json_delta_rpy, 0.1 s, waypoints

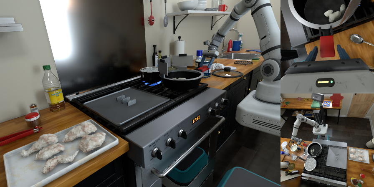R 513 -163 1047, 15 50 -85, 96 -28 0, 66. Base. Camera -60 1055 1331, 69 -64 -35, -70 -71 -7

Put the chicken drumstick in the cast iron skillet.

{"arm": {"position": {"x": -0.8, "y": -14.2, "z": 33.8}, "rotation": {"roll": 0.8, "pitch": -0.3, "yaw": 0.0}}, "base": {"forward": -0.9, "left": 0.0, "turn_left": 0.0}}
